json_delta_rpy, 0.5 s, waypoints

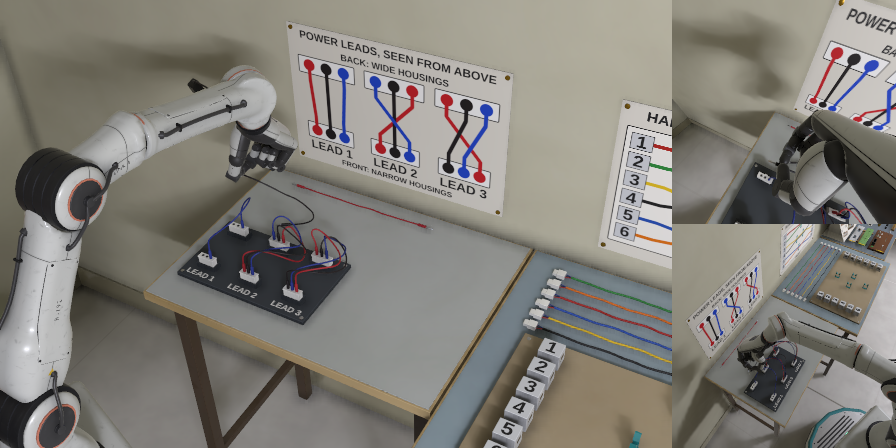R 646 289 953, -32 21 -92, 90 37 -23, 0, tips 25 55 155, 28 75 157, 9 64 89, -14 61 79, -31 59 72. Base. Camera -67 -1007 2030, 45 62 -64, 78 -62 -6

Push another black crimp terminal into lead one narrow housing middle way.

{"arm": {"position": {"x": -38.0, "y": -9.1, "z": -30.6}, "rotation": {"roll": -36.8, "pitch": -6.1, "yaw": 2.1}, "thumb": {"thumb_x": 0.7, "thumb_y": 9.7, "thumb_z": -5.2}, "index": {"index_x": 0.5, "index_y": -7.6, "index_z": -4.3}, "middle": {"middle_x": 0.0, "middle_y": -0.6, "middle_z": 0.3}, "ring": {"ring_x": -0.2, "ring_y": 0.4, "ring_z": -0.3}, "little": {"little_x": 0.6, "little_y": -0.3, "little_z": 0.5}}}
